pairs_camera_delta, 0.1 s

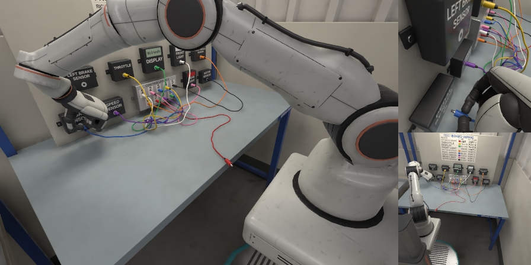R -424 -8 726, -41 73 55, 64 -21 74, 0, tips 25 51 155, 26 78 157, 10 64 88, -14 61 79, -32 60 71. Base. Camera 422, -2 -86 -52

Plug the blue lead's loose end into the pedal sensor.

position x=-4 y=-2 z=+2 rotation rx=-2.1 ry=+0.6 rz=-2.4 grip=+1 thumb thumb_x=+2 thumb_y=+10 thumb_z=-5 index index_x=+2 index_y=-9 index_z=-5 middle middle_x=+0 middle_y=+0 middle_z=+0 ring ring_x=+0 ring_y=+0 ring_z=+0 little little_x=+1 little_y=+0 little_z=+0 | base forward=+0 left=+0 turn_left=+0.0
